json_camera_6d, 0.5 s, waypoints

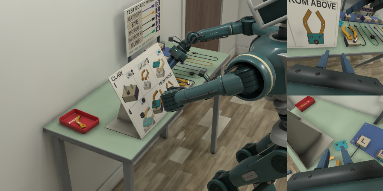R 118 -144 2034, -64 75 17, -33 -46 83, 35. L 241 -8 1907, -55 20 81, 73 -36 59, 38. Base. Camera 999, -3 -86 -50
{"right": {"position": [0.118, -0.144, 2.034], "rotation": [-0.699, -0.470, -0.538, -0.325, -0.460, 0.826], "gripper": 0.035}, "left": {"position": [0.241, -0.008, 1.907], "rotation": [-0.407, -0.912, -0.050, 0.726, -0.356, 0.588], "gripper": 0.038}, "base": [0.000, 0.000, 0.000]}

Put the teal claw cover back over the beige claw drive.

{"right": {"position": [0.097, -0.121, 2.069], "rotation": [-0.668, -0.445, -0.597, -0.413, -0.446, 0.794], "gripper": 0.035}, "left": {"position": [0.241, -0.007, 1.907], "rotation": [-0.407, -0.912, -0.050, 0.726, -0.356, 0.588], "gripper": 0.038}, "base": [0.000, 0.000, 0.000]}
